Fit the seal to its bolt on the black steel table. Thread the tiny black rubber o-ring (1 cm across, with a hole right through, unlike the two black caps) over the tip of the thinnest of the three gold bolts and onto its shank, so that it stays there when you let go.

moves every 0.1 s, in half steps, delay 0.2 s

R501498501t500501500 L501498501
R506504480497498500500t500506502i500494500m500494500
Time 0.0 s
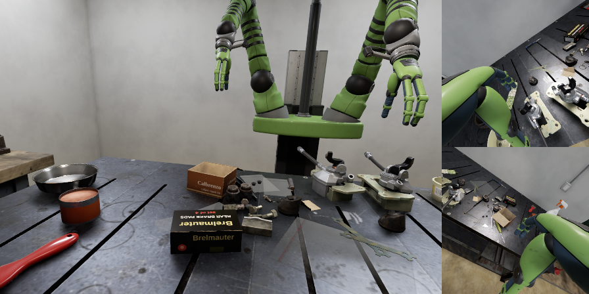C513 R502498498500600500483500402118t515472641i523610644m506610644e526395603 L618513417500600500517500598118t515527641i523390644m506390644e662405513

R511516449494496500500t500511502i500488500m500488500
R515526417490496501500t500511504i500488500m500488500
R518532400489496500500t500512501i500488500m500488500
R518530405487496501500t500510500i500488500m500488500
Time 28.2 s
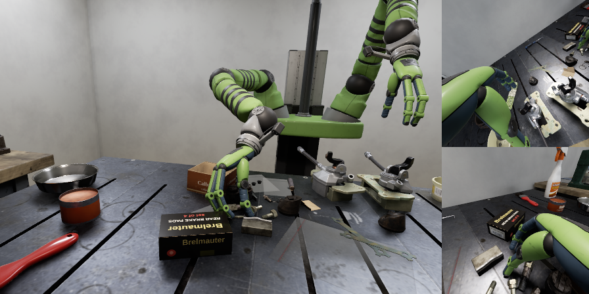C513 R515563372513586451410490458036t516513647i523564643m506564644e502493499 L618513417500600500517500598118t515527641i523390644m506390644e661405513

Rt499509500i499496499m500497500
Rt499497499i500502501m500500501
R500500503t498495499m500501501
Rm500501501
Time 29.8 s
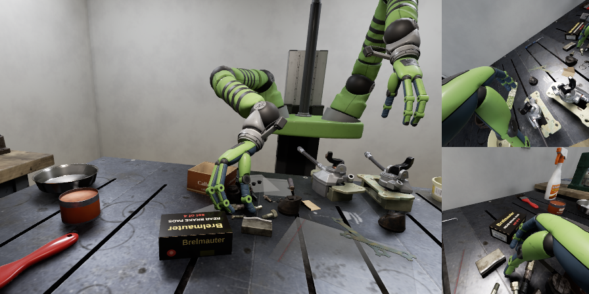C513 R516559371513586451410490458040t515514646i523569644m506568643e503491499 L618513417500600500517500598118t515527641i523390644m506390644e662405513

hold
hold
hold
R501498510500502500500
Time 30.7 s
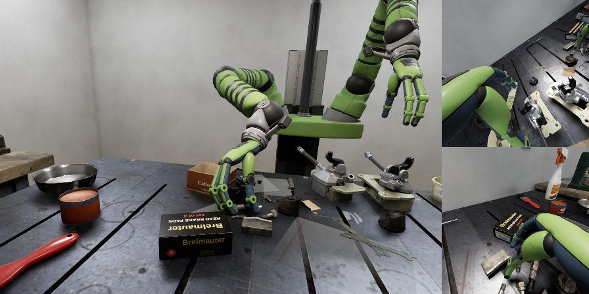C513 R518559370513586451409491460042t515512646i523569644m506569643e505491498 L618513417500600500517500598118t515527641i523390644m506390644e662405513

hold
R501500507501502499500
hold
hold
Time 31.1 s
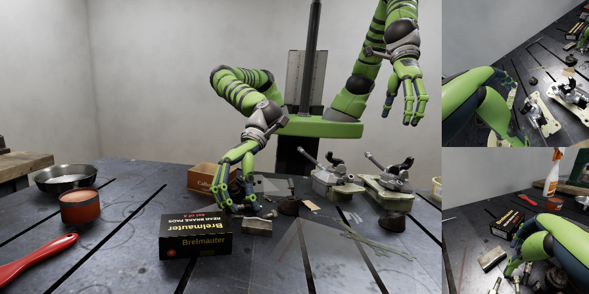C513 R518559373514586451408493460042t515512646i523569644m506569643e502490499 L618513417500600500517500598118t515527641i523390644m506390644e662405513

hold
R501502501
R503506503
R503508503
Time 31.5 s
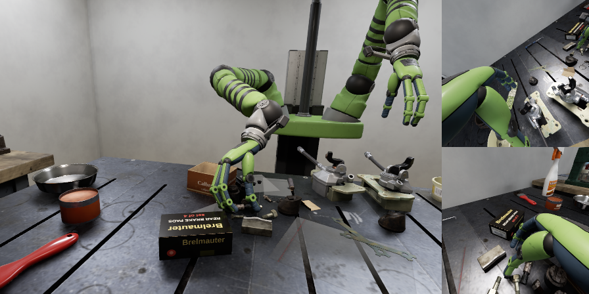C513 R518559373514586452408494461042t515512646i523569644m506569643e502490499 L618513417500600500517500598118t515527641i523390644m506390644e662405513

hold
hold
R501502501m500500501
hold
hold
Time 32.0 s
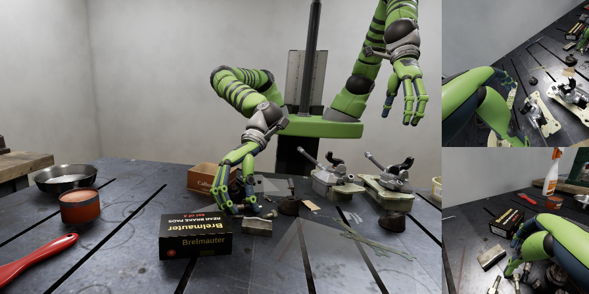C513 R518560373514586452408493461042t515512646i523569644m506569643e502491499 L618513417500600500517500598118t515527641i523390644m506390644e662405513

R500502503
R499502501
hold
hold
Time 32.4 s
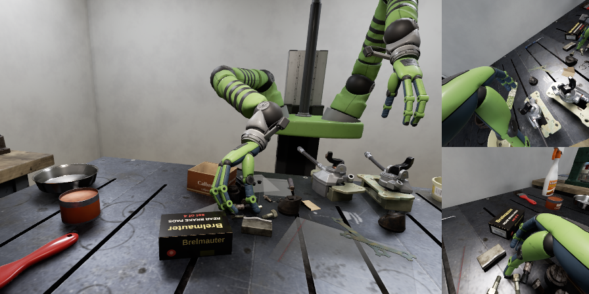C513 R518560373514586452408493461041t515513646i523569644m506568643e502491499 L618513417500600500517500598118t515527641i523390644m506390644e661405513

hold
R499502501m499502502
hold
hold
R499502501
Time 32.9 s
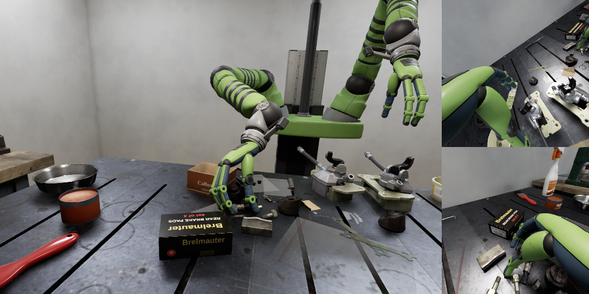C513 R518560373514586452408493461041t515513646i523569644m506568643e502491499 L618513417500600500517500598118t515527641i523390644m506390644e662405513

Re501514499
Rm500503502
hold
Rm500504502
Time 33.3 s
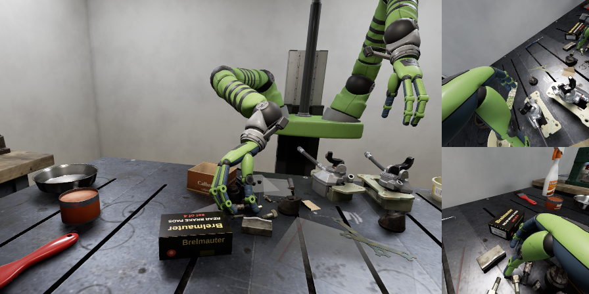C513 R518560373514586452408493461041t515513646i523569644m506567644e502491499 L618513417500600500517500598118t515527641i523390644m506390644e662405513

hold
hold
Rm500505501
R497502503
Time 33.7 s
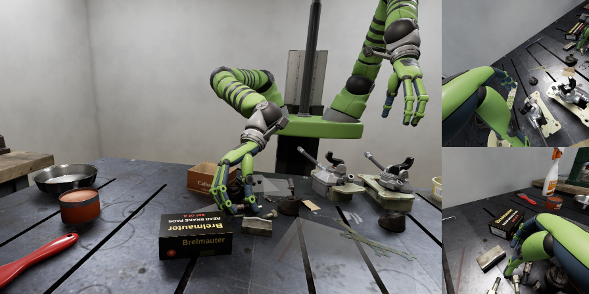C513 R517560373514586452408493461041t515513646i523569644m506568644e502492499 L618513417500600500517500598118t515527641i523390644m506390644e662405513

hold
R499502501
Rm500498500
Rm500497499
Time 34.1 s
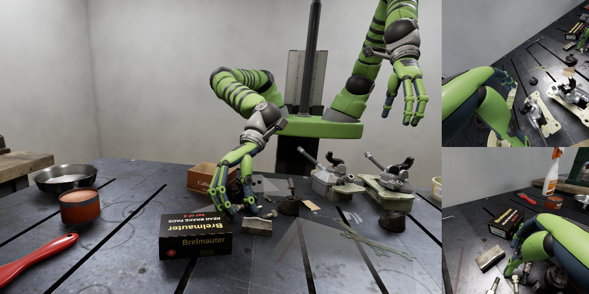C513 R517561373514587452408494461043t515513646i523569644m506572645e502492499 L618513417500600500517500598118t515527641i523390644m506390644e662405513

Rm500497499
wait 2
R499500501
R499502501
R497504503
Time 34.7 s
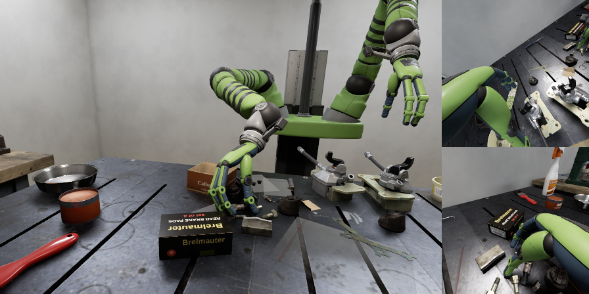C513 R517561373514587452408494461042t515513646i523569644m506569644e502492499 L618513417500600500517500598118t515527641i523390644m506390644e662405513

R499502501
R499500501
R499500501
hold
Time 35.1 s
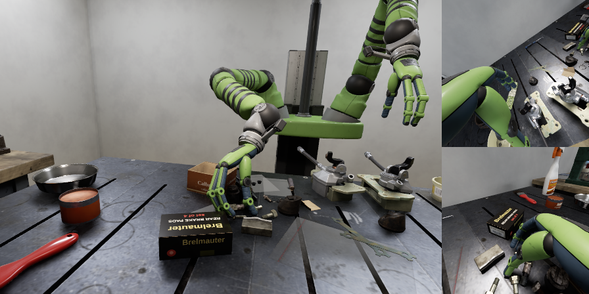C513 R516562373514586452408494461042t515513646i523569644m506569644e502493499 L618513417500600500517500598118t515527641i523390644m506390644e662405513

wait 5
R503496503
R504494504
R504492504
R504492504
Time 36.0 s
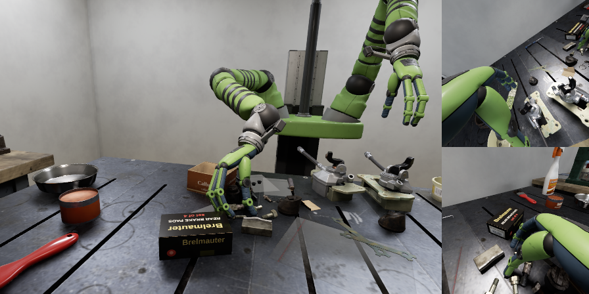C513 R516562373514587452408494461042t515513646i523569644m506569644e502493499 L618513417500600500517500598118t515527641i523390644m506390644e662405513

R504492501
R506490503
R504488501
R503486503
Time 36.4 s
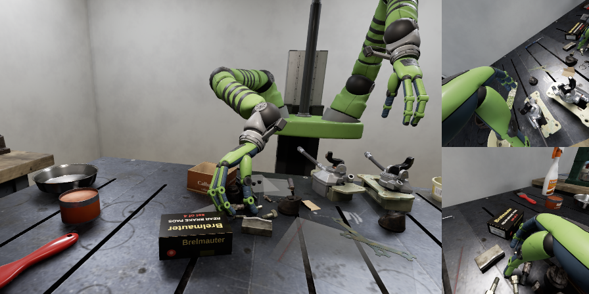C513 R517561373514586452408494461042t515513646i523569644m506569644e502492499 L618513417500600500517500598118t515527641i523390644m506390644e662405513

R501486501
R503482503
R503480500
R501482490
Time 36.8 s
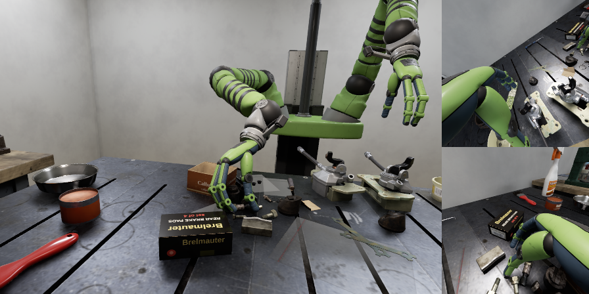C513 R517559373514586452408494461042t515513646i523569644m506569644e502491499 L618513417500600500517500598118t515527641i523390644m506390644e662405513

R503488477
R500494469
R498496467
R497496477
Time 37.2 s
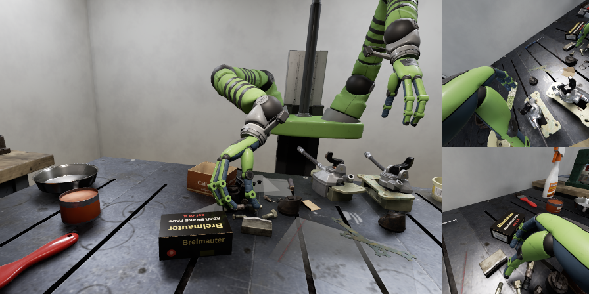C513 R517557370515587452408494461042t515513646i523569644m506569644e503490498 L618513417500600500517500598118t515527641i523390644m506390644e662405513

hold
hold
hold
hold
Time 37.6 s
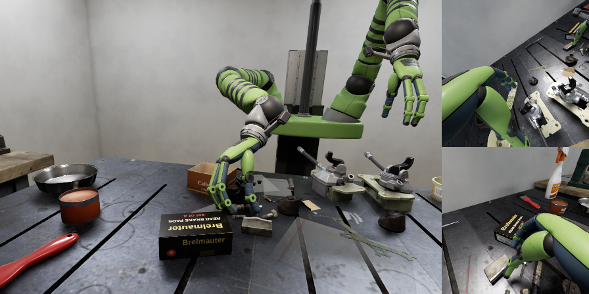C513 R517557367514587452408494461042t515513646i523569644m506569644e508492496 L618513417500600500517500598118t515527641i523390644m506390644e662405513

hold
R501472504500488508500
R503446508500476514500t500497500i500503500m500503500
R501422516501466521500t500491499i500509500m500509500e462450521
R499422521501464521500t500486498i500514500m500514500e456450527
R493426527501464521500t501483497i500517500m500517500e452454531
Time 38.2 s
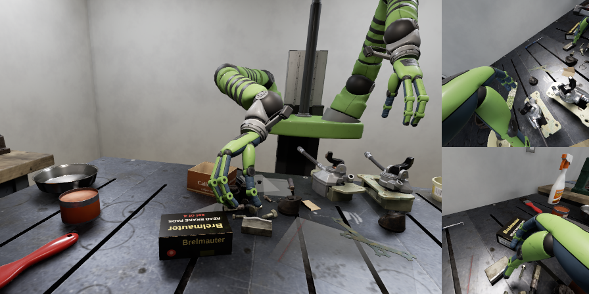C513 R517552367514587453412489454045t515511646i523571644m506571644e506489497 L618513417500600500517500598118t515527641i523390644m506390644e662405513

R489432534501466521500t501482498i500517500m500517500
R483436540501466521500t500484500i500517500m500517500
R480442545501466521500t500482498i500517500m500517500
R478448548501464521500t500483496i500517500m500517500
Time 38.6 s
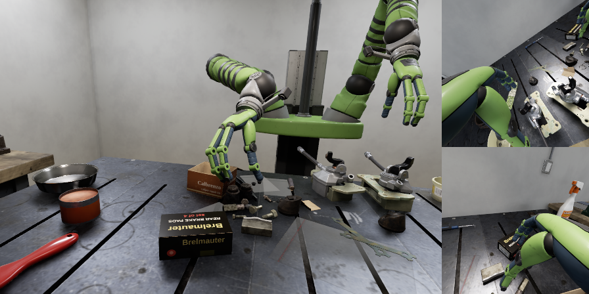C513 R516540372512589457426479437085t515492644i523591644m506591644e498480502 L618513417500600500517500598118t515527641i523390644m506390644e662405513

R476454550501464521500i500511500m500511500
R478460548503464520500
R480464545503464520500
R483468542503466520500
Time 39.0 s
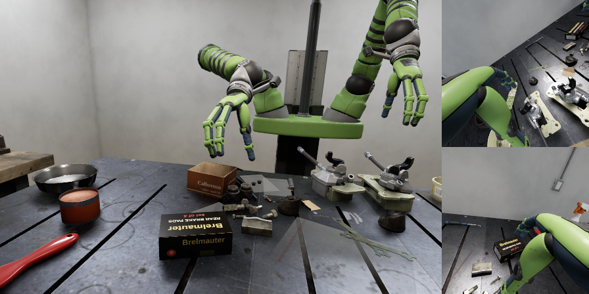C513 R512531380508591459444471423118t515474641i523610644m506610644e489470511 L618513417500600500517500598118t515527641i523390644m506390644e662405513

R486472537501468521500
R492482525500478514500
R497490511501488507500
hold
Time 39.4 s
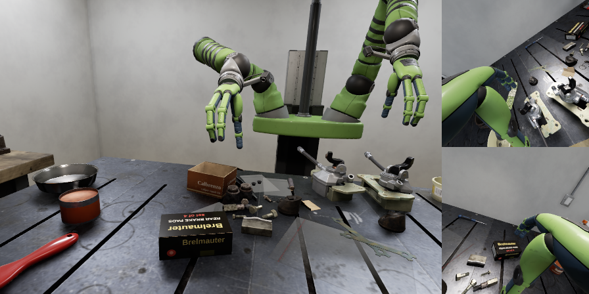C513 R508526387505592462465466413118t515472641i523610644m506610644e483463519 L618513417500600500517500598118t515527641i523390644m506390644e662405513

R501498501
hold
hold
hold
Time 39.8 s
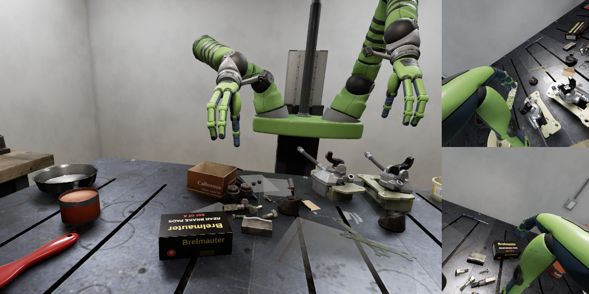C513 R508526387505593463468466412118t515472641i523610644m506610644e482461520 L618513417500600500517500598118t515527641i523390644m506390644e662405513

hold
hold
hold
hold
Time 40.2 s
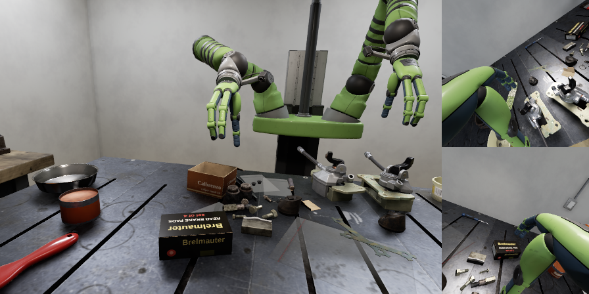C513 R508526387505593463468466412118t515472641i523610644m506610644e482461520 L618513417500600500517500598118t515527641i523390644m506390644e662405513

hold
hold
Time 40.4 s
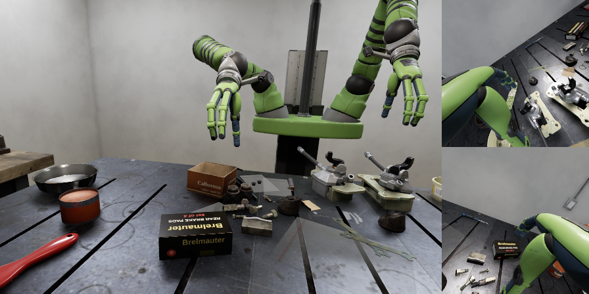C513 R508526387505593463468466412118t515472641i523610644m506610644e482461520 L618513417500600500517500598118t515527641i523390644m506390644e662405513

hold
hold
hold
hold
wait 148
done
